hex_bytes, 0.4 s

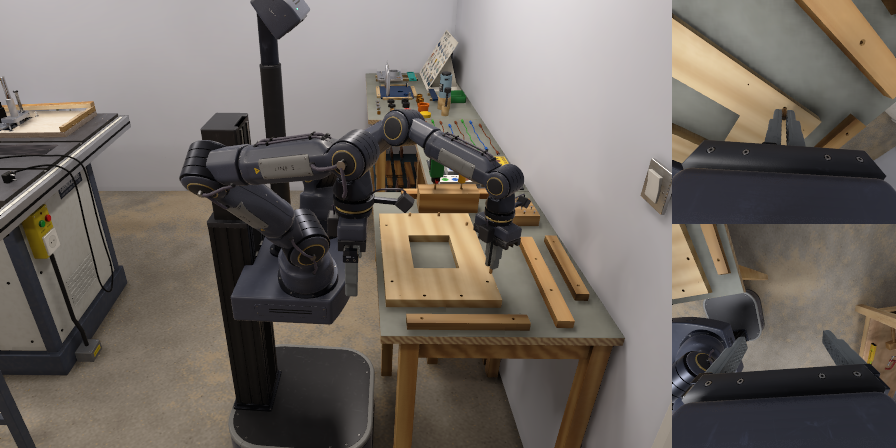R 22 538 781, 0 100 0, -10 0 -100, 110. L 376 731 1082, 0 100 0, 48 0 -88, 6. Base. Camera 810, -1 49 87, 100 2 0

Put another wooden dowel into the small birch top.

8008008008008008000007E081B82A800800800FF5800800800
